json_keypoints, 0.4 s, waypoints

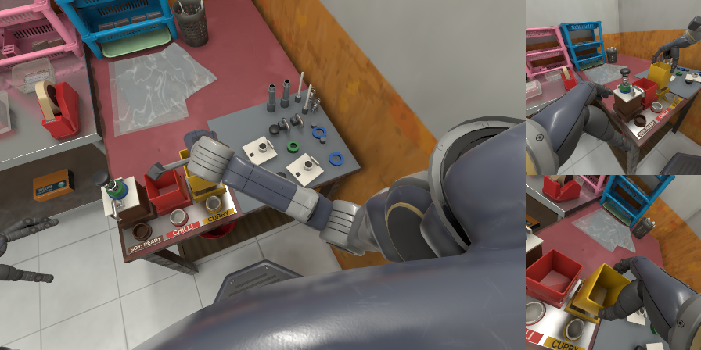R 462 14 165, 7 8 -99, 100 0 7, 79, tips 15 0 125, 24 94 126, 6 94 125, -10 42 56, -22 42 51. L 349 374 192, 4 -61 -79, -92 28 -26, 96, tips 15 12 123, 21 -106 124, 4 -106 125, -13 -107 122, -28 -104 102. Base. Head -22 64. Camera 90 -21 763, 41 -16 -90, -37 -93 0
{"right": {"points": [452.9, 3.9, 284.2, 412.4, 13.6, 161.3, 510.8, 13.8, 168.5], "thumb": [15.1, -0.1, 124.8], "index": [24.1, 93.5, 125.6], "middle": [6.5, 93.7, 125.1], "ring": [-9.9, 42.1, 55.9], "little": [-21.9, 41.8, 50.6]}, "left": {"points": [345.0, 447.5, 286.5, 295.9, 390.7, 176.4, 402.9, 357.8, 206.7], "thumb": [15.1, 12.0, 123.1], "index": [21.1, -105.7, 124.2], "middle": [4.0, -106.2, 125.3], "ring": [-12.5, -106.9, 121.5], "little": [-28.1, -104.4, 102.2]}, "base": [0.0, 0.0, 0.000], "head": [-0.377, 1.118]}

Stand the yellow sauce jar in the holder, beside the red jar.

{"right": {"points": [451.8, 4.4, 279.6, 418.6, 14.3, 157.4, 502.1, 14.6, 163.3], "thumb": [16.0, 21.4, 125.6], "index": [22.9, 83.0, 125.7], "middle": [6.3, 82.3, 124.2], "ring": [-10.8, 43.7, 55.2], "little": [-21.5, 41.8, 50.5]}, "left": {"points": [344.9, 447.2, 286.6, 295.7, 390.4, 176.4, 402.8, 357.5, 206.8]}, "base": [0.0, 0.2, 0.000]}
